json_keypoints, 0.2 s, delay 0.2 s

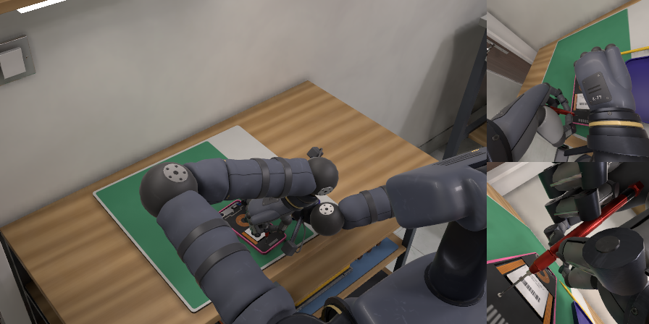R 608 68 836, 73 24 -64, 46 51 73, 0, tips 35 65 102, 20 42 63, 5 40 64, -10 38 59, -22 37 55. L 466 79 851, -4 -2 -100, -58 -81 4, 0, tips 19 -34 106, 20 -54 108, 7 -45 62, -10 -43 56, -22 -42 51. Base. Camera -283 470 1796, 69 -31 -66, -39 -92 2
{"right": {"points": [520.0, 38.9, 912.3, 603.4, 62.8, 828.7, 612.6, 73.1, 843.2], "thumb": [34.6, 65.1, 102.2], "index": [20.1, 42.3, 63.3], "middle": [5.4, 40.3, 64.3], "ring": [-9.7, 38.0, 58.8], "little": [-22.0, 37.3, 54.5]}, "left": {"points": [471.0, 81.6, 971.2, 459.7, 71.1, 851.8, 471.5, 87.7, 851.0], "thumb": [18.6, -34.2, 106.2], "index": [20.0, -53.8, 107.6], "middle": [6.6, -45.5, 62.4], "ring": [-9.9, -43.0, 56.3], "little": [-22.3, -41.5, 50.8]}, "base": [0.0, 0.0, 0.000]}

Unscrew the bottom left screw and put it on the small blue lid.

{"right": {"points": [520.4, 39.1, 912.4, 603.7, 63.0, 828.8, 612.9, 73.2, 843.3], "thumb": [34.5, 65.2, 102.2], "index": [20.2, 41.8, 64.0], "middle": [5.4, 40.0, 64.2], "ring": [-9.7, 38.0, 58.7], "little": [-21.7, 37.4, 54.7]}, "left": {"points": [469.1, 82.8, 969.1, 461.3, 69.8, 849.6, 468.5, 88.4, 848.8], "thumb": [17.8, -39.4, 103.2], "index": [20.2, -47.5, 104.4], "middle": [6.6, -45.0, 62.8], "ring": [-9.9, -43.0, 56.6], "little": [-21.7, -41.6, 51.7]}}
